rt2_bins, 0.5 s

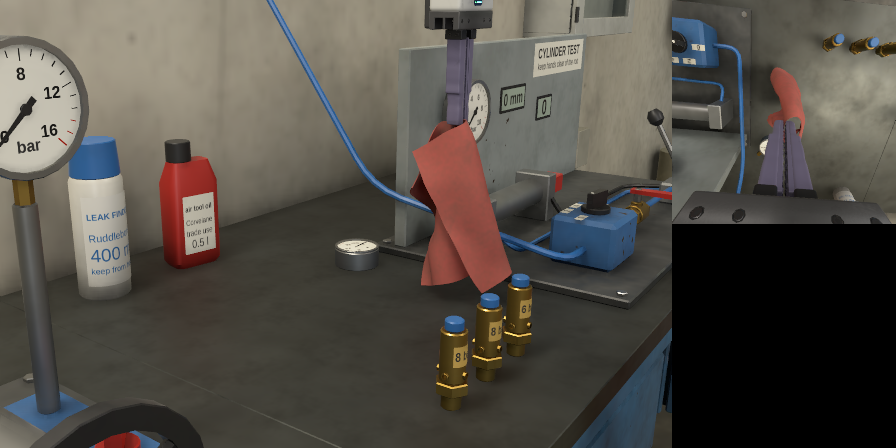R 385 -55 234, 0 0 -100, 0 100 0, 2. Camera -49 746 361, 59 -76 -28, -79 -61 0

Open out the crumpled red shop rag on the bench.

0 128 128 128 128 128 128 255
